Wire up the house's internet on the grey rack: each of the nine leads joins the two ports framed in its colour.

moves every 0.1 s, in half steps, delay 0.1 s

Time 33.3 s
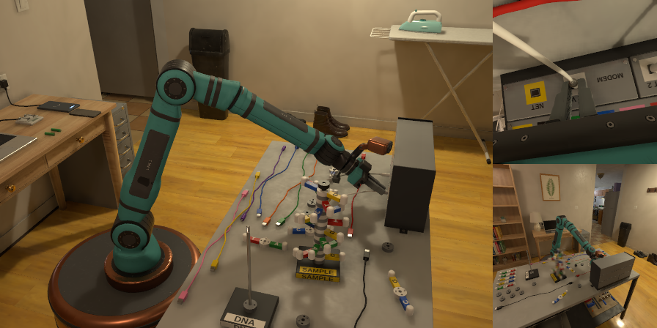C529 R614713577579555474531500595012

hold
hold
hold
R496496499
R490490502501500501500
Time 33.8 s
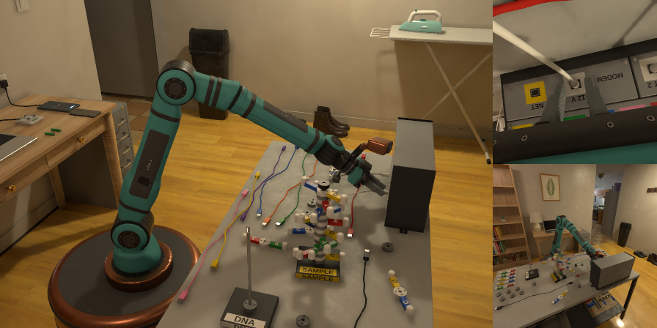C529 R614713577579555474531500595030

R482480505501500504500
R462464513504500510500
R440452522506500514500
R407444535506500517500
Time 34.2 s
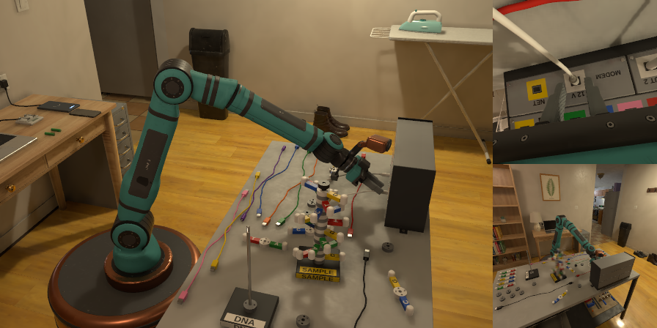C529 R612711578578558475531500595030

R382444544505498518500
R380452548503486514500
R393462547503474511500
R419476538502466507500
